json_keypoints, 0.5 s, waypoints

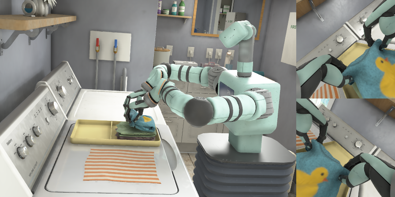R 500 -69 94, 12 20 -97, 99 10 14, 7, tips 13 32 103, 17 52 105, 3 52 104. L 500 49 95, 10 -21 -97, -98 13 -13, 4, tips 14 -34 103, 17 -50 105, 4 -49 104. Base. Camera 583 1299 529, -11 -96 -26, -99 9 8
{"right": {"points": [485.7, -93.8, 210.9, 486.4, -70.6, 92.4, 513.4, -67.9, 96.2], "thumb": [13.5, 31.8, 102.9], "index": [16.8, 51.8, 104.8], "middle": [3.2, 51.6, 104.2]}, "left": {"points": [488.0, 73.6, 211.7, 488.8, 50.0, 93.5, 512.2, 47.0, 96.6], "thumb": [14.0, -33.5, 103.3], "index": [17.2, -50.5, 105.1], "middle": [4.0, -49.3, 104.3]}, "base": [0.0, 0.0, 0.000]}

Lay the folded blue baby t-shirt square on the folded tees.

{"right": {"points": [487.3, -93.9, 210.6, 490.5, -70.0, 92.3, 516.8, -67.6, 96.5], "thumb": [13.0, 28.7, 102.9], "index": [17.8, 51.9, 104.3], "middle": [3.2, 53.7, 104.7]}, "left": {"points": [488.7, 73.3, 211.3, 493.2, 49.5, 93.3, 514.4, 46.9, 96.6], "thumb": [13.5, -31.5, 103.3], "index": [17.3, -49.6, 104.7], "middle": [3.5, -51.3, 104.8]}, "base": [0.0, 0.3, 0.000]}
